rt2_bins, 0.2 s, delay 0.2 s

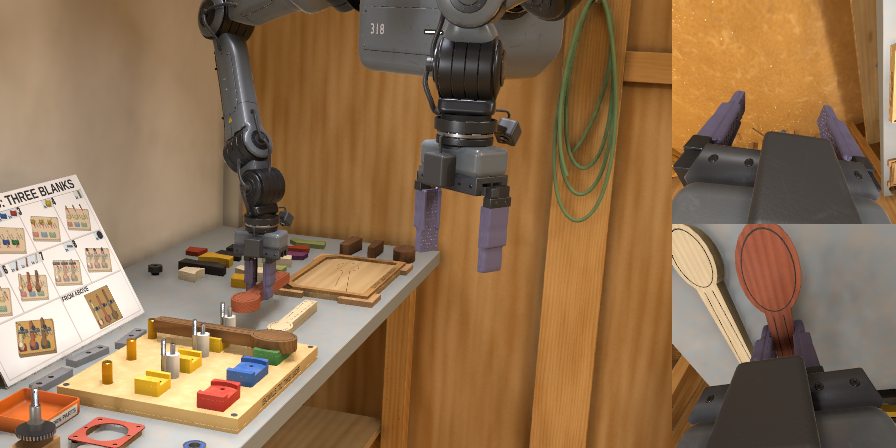R 101 -389 915, 1 0 -100, 58 -81 0, 25. L 317 378 1194, 0 0 -100, 0 -100 0, 94. Base. Camera 1069 1159 1456, -58 -78 -22, -81 59 4

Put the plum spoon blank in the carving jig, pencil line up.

0 146 146 143 126 129 158 254 128 128 128 128 128 128 0 128 128 128
